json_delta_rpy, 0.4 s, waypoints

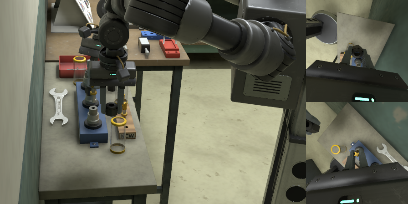R 513 173 171, 11 41 -91, 97 -26 0, 13. L 433 303 177, 0 0 -100, 96 27 0, 29. Base. Camera 211 1352 786, 10 -87 -48, -99 -15 7

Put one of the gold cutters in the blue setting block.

{"right": {"position": {"x": -0.6, "y": -0.3, "z": -10.9}, "rotation": {"roll": 0.0, "pitch": -0.1, "yaw": -0.1}, "grip": 0.00}, "left": {"position": {"x": 0.0, "y": -0.1, "z": 0.2}, "grip": 0.00}, "base": {"forward": 0.8, "left": 0.0, "turn_left": 0.0}}
